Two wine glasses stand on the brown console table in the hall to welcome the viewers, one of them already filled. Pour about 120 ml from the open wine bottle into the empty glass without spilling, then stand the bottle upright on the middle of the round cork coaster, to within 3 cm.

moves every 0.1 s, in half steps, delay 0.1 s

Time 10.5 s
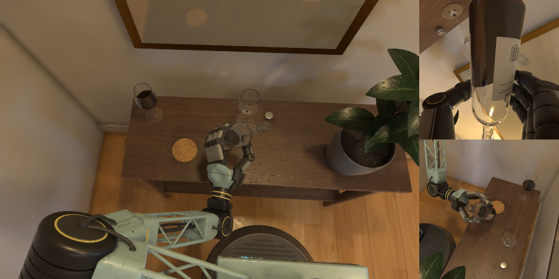C570 R512718330522500597417447519063t500460675i530546678m500546678r470546678e443618243

R468478538508486536500
R466482538506484536500
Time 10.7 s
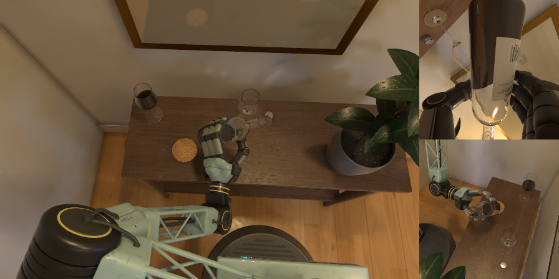C570 R508716334517500598424436513063t500460675i530546678m500546678r470546678e445614245

R466486540504484536500
R468490542504484536500
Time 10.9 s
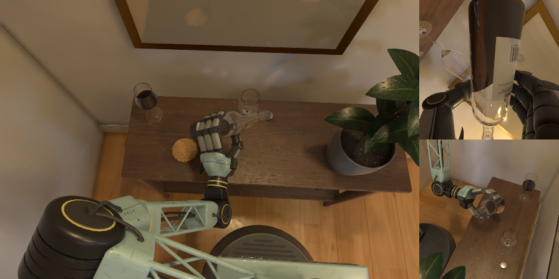C570 R504714339512500599433427508063t500460675i530546678m500546678r470546678e447611248

R466496542502484534500
R466500542502484534500
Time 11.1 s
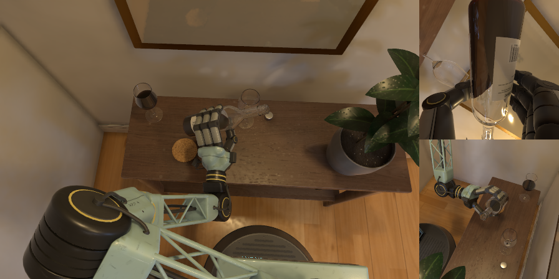C570 R501714343507500600442419504063t500460675i530546678m500546678r470546678e449610251

R466504542502484536500
R466508544500482536500
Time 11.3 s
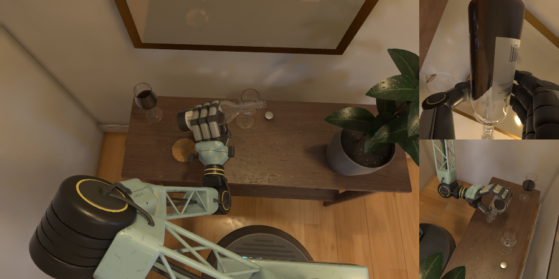C570 R497714348501500600452412500063t500460675i530545678m500545678r470546678e451609255

R464512544498482536500e516510541
R466516542496484534500
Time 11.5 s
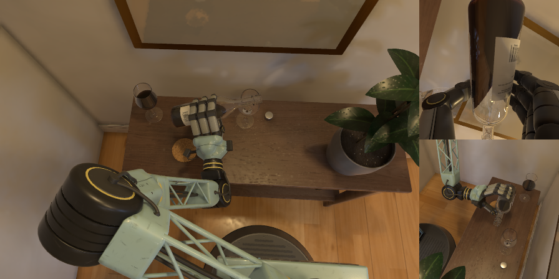C570 R493715353495500600464407498063t500460675i530545678m500545678r470545678e453610260

R472518536498488530500
R479518527497490524500
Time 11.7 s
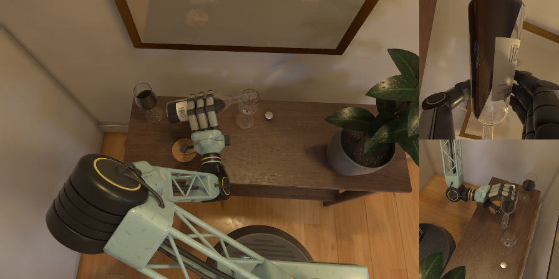C570 R489717357490500599476403497063t500459675i530545678m500545678r470545678e454611264

R485514517497494516500
R491506511497496510500
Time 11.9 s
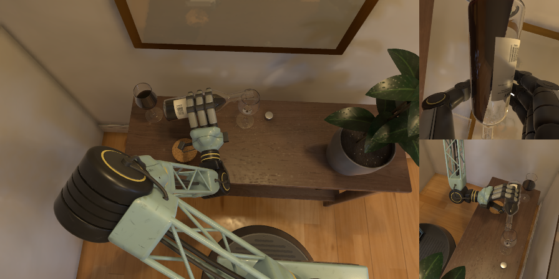C570 R487720360487500599483401497063t500459675i530545678m500545678r470545678e455613267

R496500504498498506500
hold
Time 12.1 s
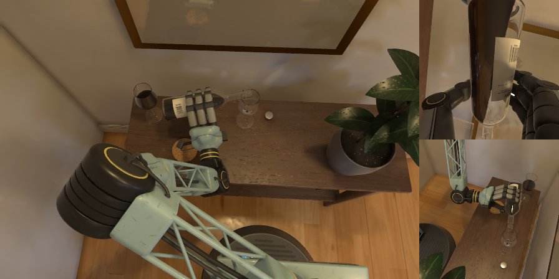C570 R486721361486500599486401498063t500459675i530545678m500545678r470545678e456614269

hold
hold
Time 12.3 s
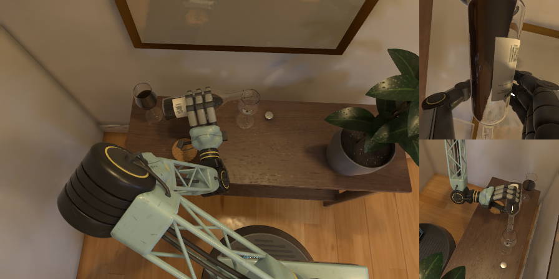C570 R486721361486500599486401498063t500459675i530545678m500545678r470545678e456614269

R500498500498500502500
hold
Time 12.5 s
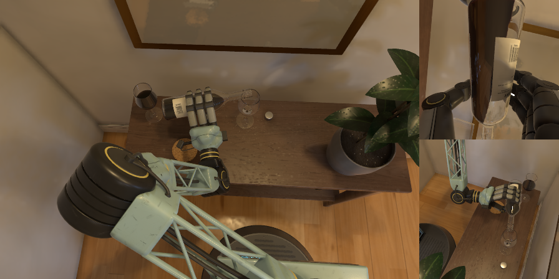C570 R486721361486500599486401498063t500459675i530545678m500545678r470545678e456614269

hold
R502496498
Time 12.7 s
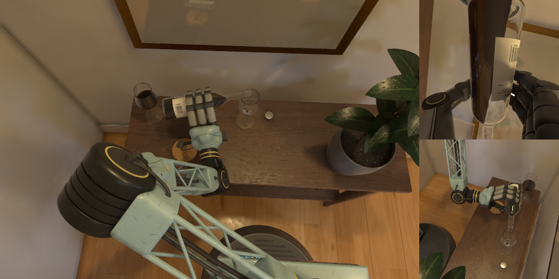C570 R486721361486500599486401498063t500459675i530545678m500545678r470545678e456614269

hold
hold
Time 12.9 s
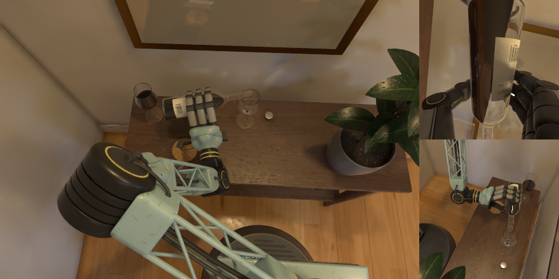C570 R486721361486500599486401498063t500459675i530545678m500545678r470545678e456614269

hold
hold
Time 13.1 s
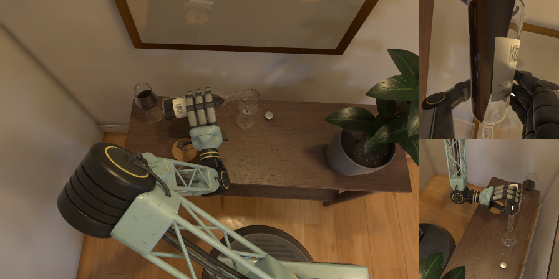C570 R486721361486500599486401498063t500459675i530545678m500545678r470545678e456614269

hold
hold
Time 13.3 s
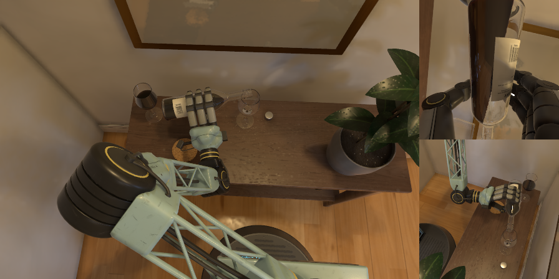C570 R486721361486500599486401498063t500459675i530545678m500545678r470545678e456614269

hold
hold
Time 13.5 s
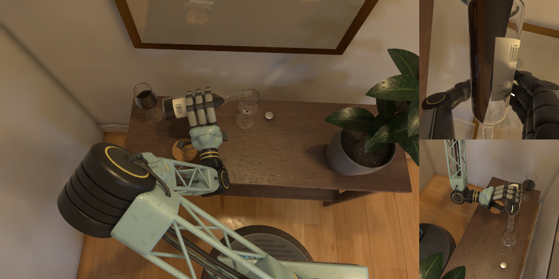C570 R486721361486500599486401498063t500459675i530545678m500545678r470545678e456614269

R500494500498500506500
R498494500498500508500
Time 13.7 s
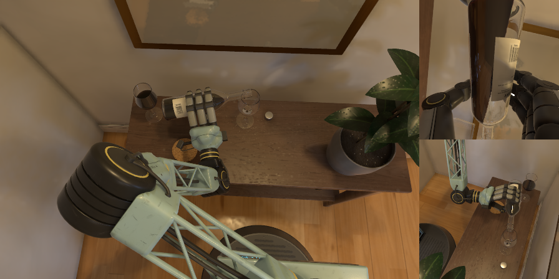C570 R486721361486500599487401498063t500459675i530545678m500545678r470545678e456614269

R496496498499500510500
R494496498499500512500
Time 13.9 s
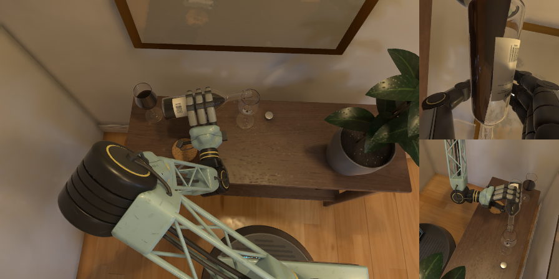C570 R486721361486500599490401499063t500459675i530545678m500545678r470545678e456613270

R496494498499500512500
R498494498499500510500
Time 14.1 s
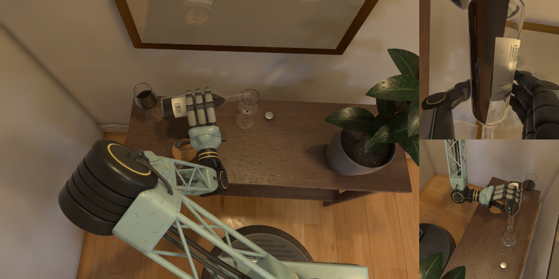C570 R485721361486500599494400499063t500459675i530545678m500545678r470545678e457613270

R500492500498500508500
R500488500498500508500
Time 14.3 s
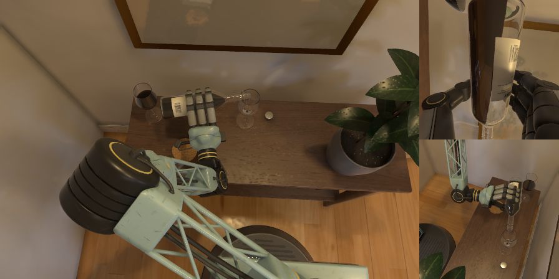C570 R485720361486500599497400499063t500459675i530545678m500545678r470545678e458612270

R502488500498500508500
R502490498498500506500
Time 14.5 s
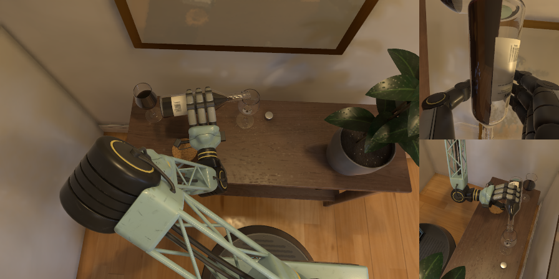C570 R485719361487500599499400500063t500459675i530545678m500545678r470545678e458611271

R502490498498500504500
R502490500498500504500
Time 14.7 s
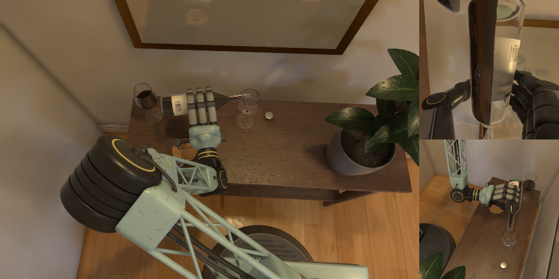C570 R485719361487500599501400500063t500459675i530545678m500545678r470545678e459610271

R502490500498500506500
R500492500
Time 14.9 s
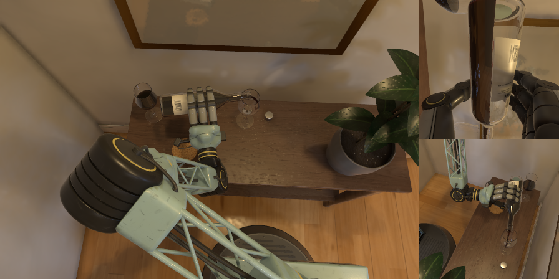C570 R485718361487500599502400501063t500459675i530545678m500545678r470545678e459609271

R500492500500500504500
hold
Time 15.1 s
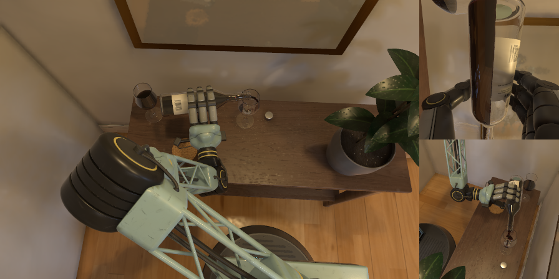C570 R485717361487500599503400501063t500459675i530545678m500545678r470545678e460608271

R502494500
R502494498498500502500
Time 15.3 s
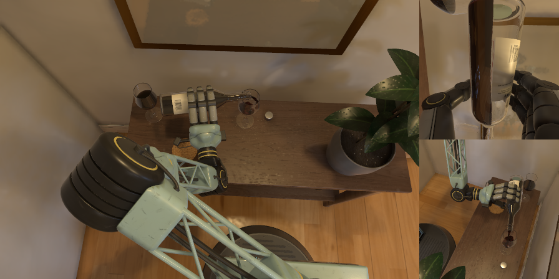C570 R485717361487500599504400500063t500459675i530545678m500545678r470545678e460608271

hold
hold
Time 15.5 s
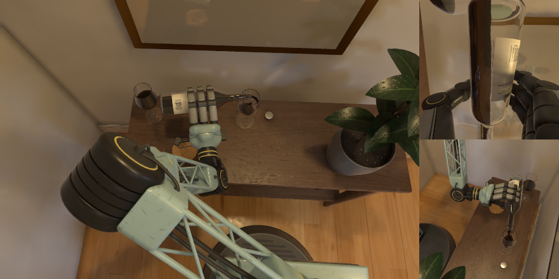C570 R485717361487500599505400501063t500459675i530545678m500545678r470545678e460607271

R500496500500500502500
hold
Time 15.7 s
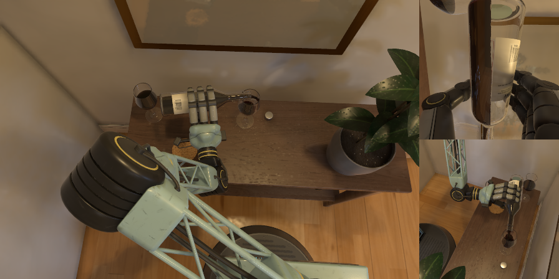C570 R485717361487500599505400501063t500459675i530545678m500545678r470545678e460607271

hold
hold
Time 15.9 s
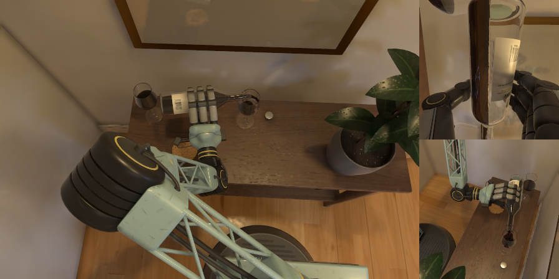C570 R485717361487500599505400501063t500459675i530545678m500545678r470545678e460607271

hold
hold
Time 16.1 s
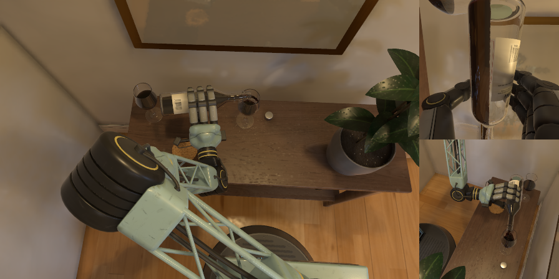C570 R485717361487500599505400501063t500459675i530545678m500545678r470545678e460607271

hold
hold
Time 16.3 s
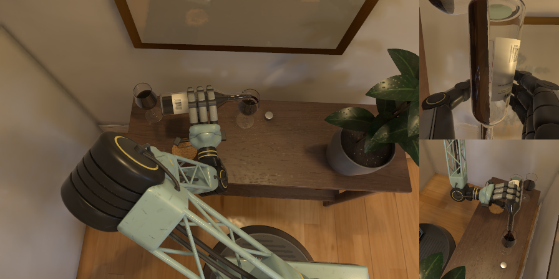C570 R485717361487500599505400501063t500459675i530545678m500545678r470545678e460607271

hold
hold
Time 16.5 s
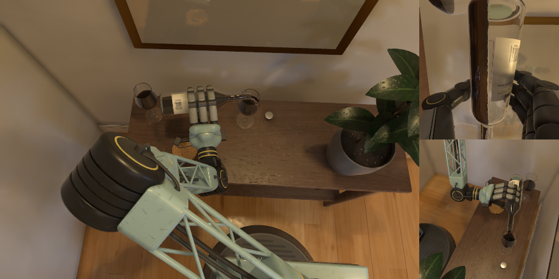C570 R485717361487500599505400501063t500459675i530545678m500545678r470545678e460607271

hold
hold
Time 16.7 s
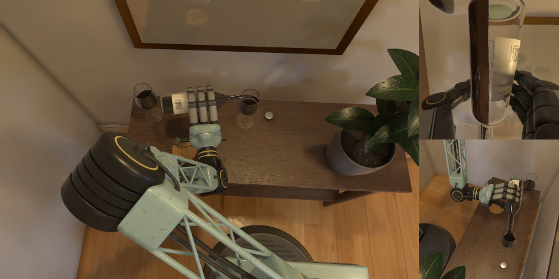C570 R485717361487500599505400501063t500459675i530545678m500545678r470545678e460607271

hold
hold
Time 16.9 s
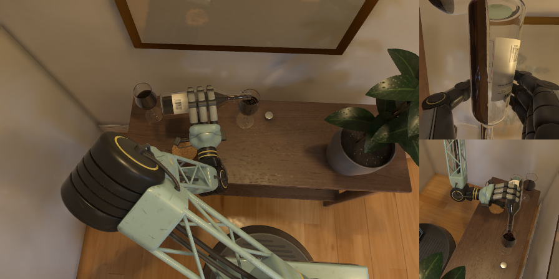C570 R485717361487500599505400501063t500459675i530545678m500545678r470545678e460607271

hold
hold
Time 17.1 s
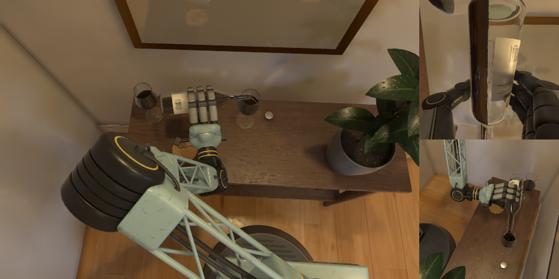C570 R485717361487500599505400501063t500459675i530545678m500545678r470545678e460607271

hold
hold
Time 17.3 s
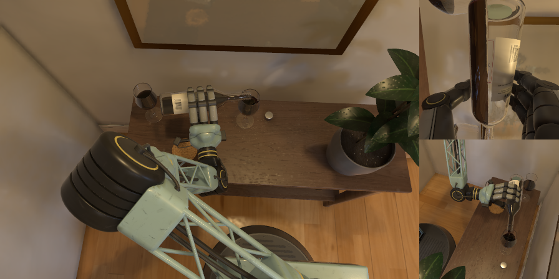C570 R485717361487500599505400501063t500459675i530545678m500545678r470545678e460607271

hold
hold
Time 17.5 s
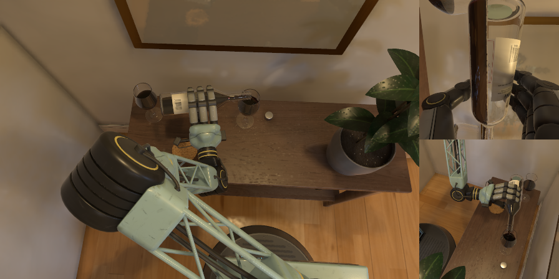C570 R485717361487500599505400501063t500459675i530545678m500545678r470545678e460607271

hold
hold
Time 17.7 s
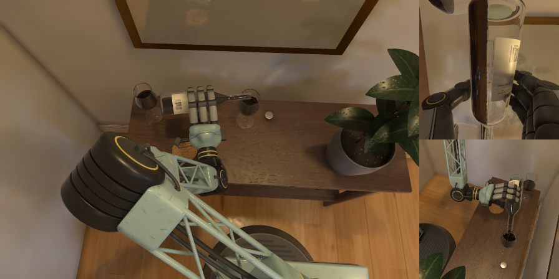C570 R485717361487500599505400501063t500459675i530545678m500545678r470545678e460607271

hold
hold
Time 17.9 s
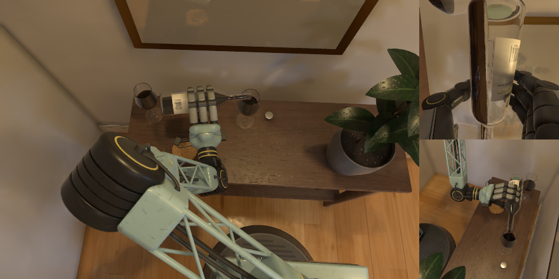C570 R485717361487500599505400501063t500459675i530545678m500545678r470545678e460607271

hold
hold
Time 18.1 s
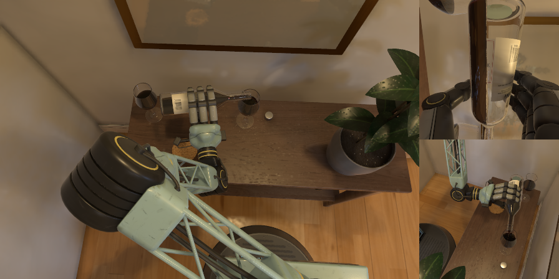C570 R485717361487500599505400501063t500459675i530545678m500545678r470545678e460607271

hold
hold
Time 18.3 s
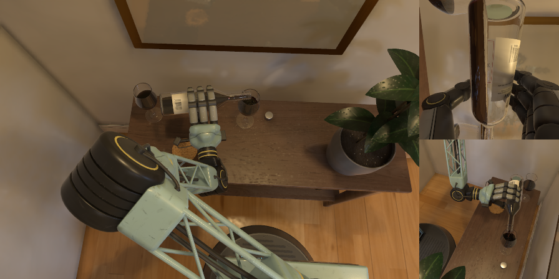C570 R485717361487500599505400501063t500459675i530545678m500545678r470545678e460607271

hold
hold
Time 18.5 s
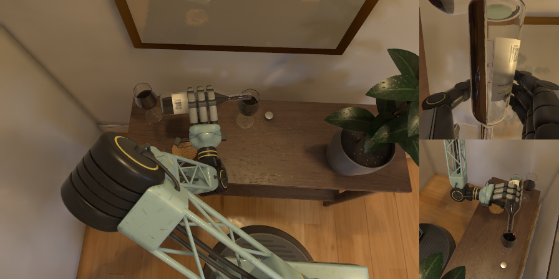C570 R485717361487500599505400501063t500459675i530545678m500545678r470545678e460607271

hold
hold
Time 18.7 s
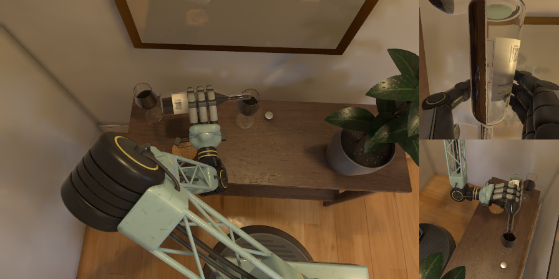C570 R485717361487500599505400501063t500459675i530545678m500545678r470545678e460607271

hold
hold
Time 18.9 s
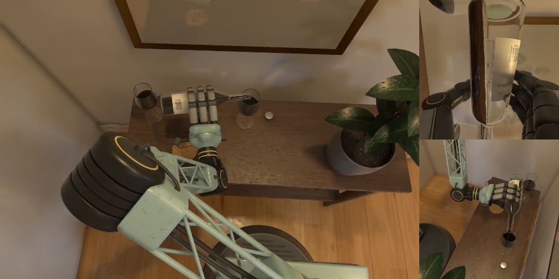C570 R485717361487500599505400501063t500459675i530545678m500545678r470545678e460607271

hold
hold
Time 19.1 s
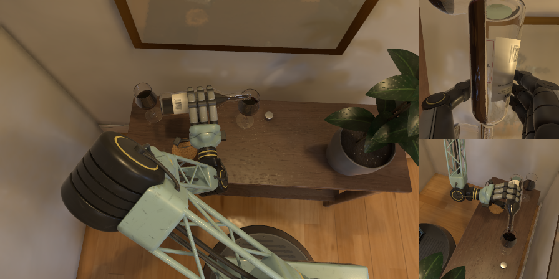C570 R485717361487500599505400501063t500459675i530545678m500545678r470545678e461607271

hold
hold
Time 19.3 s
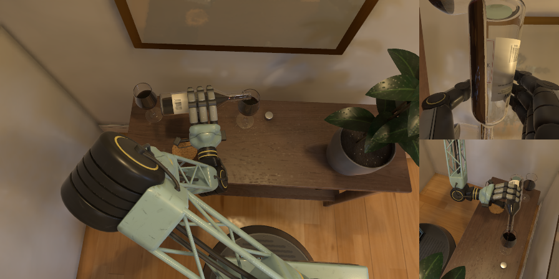C570 R485717361487500599505400501063t500459675i530545678m500545678r470545678e461607271

hold
hold
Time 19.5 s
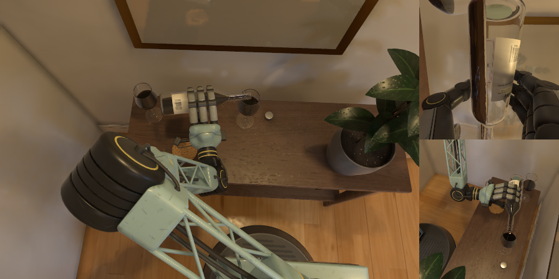C570 R485717361487500599505400501063t500459675i530545678m500545678r470545678e461607271

hold
hold
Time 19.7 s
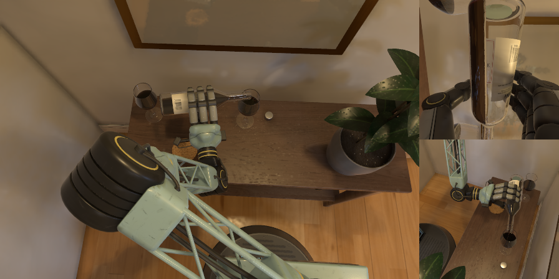C570 R485717361487500599505400501063t500459675i530545678m500545678r470545678e461607271

hold
hold
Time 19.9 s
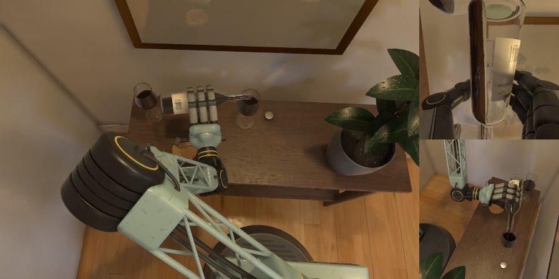C570 R485717361487500599505400501063t500459675i530545678m500545678r470545678e461607271

hold
R500496500500500496500
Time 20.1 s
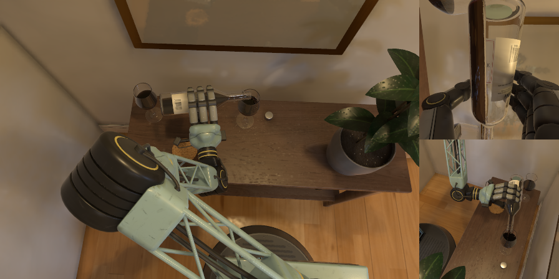C570 R485717361487500599505400501063t500459675i530545678m500545678r470545678e461607271

R498496498501500490500
R498500498503500482500
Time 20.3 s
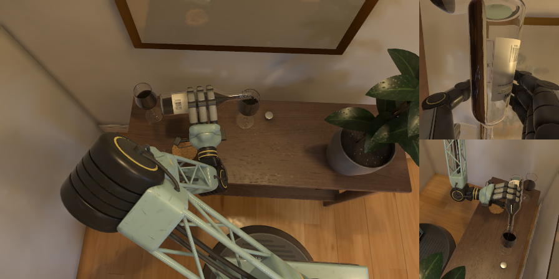C570 R485717361487500599503400500063t500459675i530545678m500545678r470545678e460607271

R500506498503500474500
R502518500504500468500e471536482
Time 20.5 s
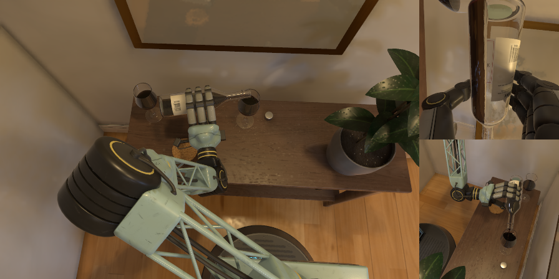C570 R485717361486500599494400499063t500459675i530545678m500545678r470545678e459608270

R504530500504500468500e467552484
R502538496504498468500
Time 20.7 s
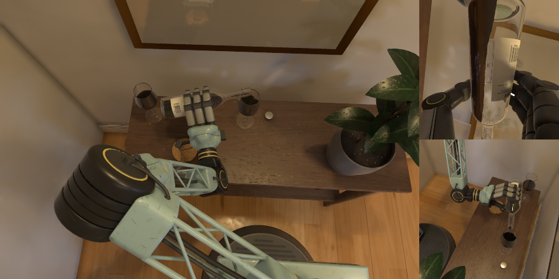C570 R485720361486500599481402497063t500459675i530545678m500545678r470545678e456612268

R504536492504500468500
R499528486504500468500
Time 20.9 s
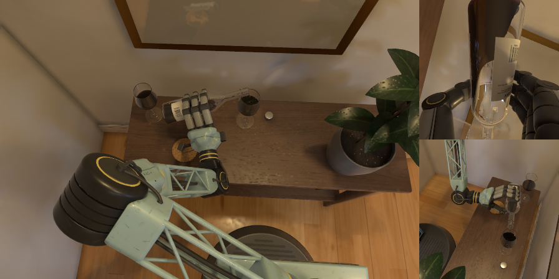C570 R485724360485500599469405495063t500459675i530545678m500545678r470545678e452619266

R495522482504500468500
R491512478504500468500
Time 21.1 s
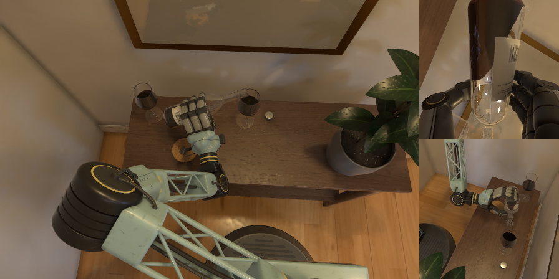C570 R485728359485500599457410493063t500459675i530545678m500545678r470545678e449624264

R489502475502498468500
R483494473502498470500
